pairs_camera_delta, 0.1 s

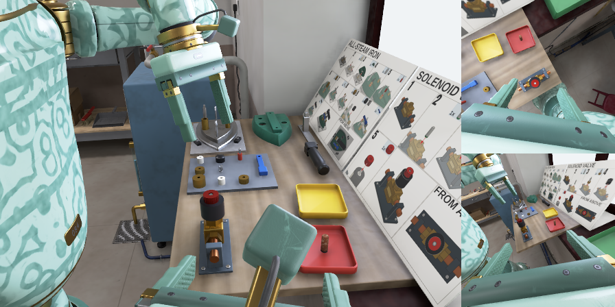R 21 107 297, 18 -9 98, 98 7 -17, 110. L -36 -46 573, 28 93 24, -63 37 -69, 80. Camera 465, -5 -89 -45

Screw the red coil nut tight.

done
